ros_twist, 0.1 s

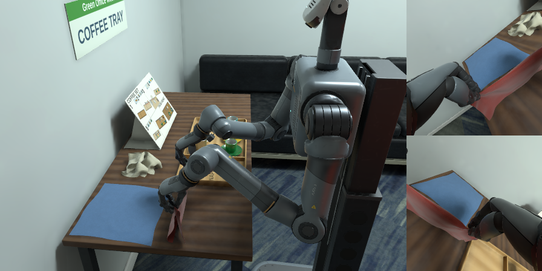R 508 -19 148, -1 4 -100, 100 9 0, 0, tips 16 37 124, 24 51 125, 6 51 125, -13 47 121. L 500 217 148, 0 -5 -100, -100 2 0, 0, tips 17 -38 123, 24 -51 125, 6 -52 124, -13 -48 121. Base. Camera 260 1018 868, 15 -86 -49, -99 -16 -2

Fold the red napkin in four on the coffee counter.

right_twist: {linear: {x: -0.063, y: 0.000, z: -0.058}, angular: {x: 0.00, y: 0.00, z: 0.00}}
right_gripper: {position: 0.000}
right_thumb: {thumb_x: 0.000, thumb_y: 0.000, thumb_z: 0.000}
right_index: {index_x: 0.000, index_y: 0.000, index_z: 0.000}
right_middle: {middle_x: 0.000, middle_y: 0.000, middle_z: 0.000}
right_ring: {ring_x: 0.000, ring_y: 0.000, ring_z: 0.000}
left_twist: {linear: {x: -0.061, y: 0.000, z: -0.058}, angular: {x: 0.00, y: 0.00, z: 0.00}}
left_gripper: {position: 0.000}
left_thumb: {thumb_x: 0.000, thumb_y: 0.000, thumb_z: 0.000}
left_index: {index_x: 0.000, index_y: 0.000, index_z: 0.000}
left_middle: {middle_x: 0.000, middle_y: 0.000, middle_z: 0.000}
left_ring: {ring_x: 0.000, ring_y: 0.000, ring_z: 0.000}
cmd_vel: {linear: {x: 0.000, y: 0.000}, angular: {z: 0.00}}
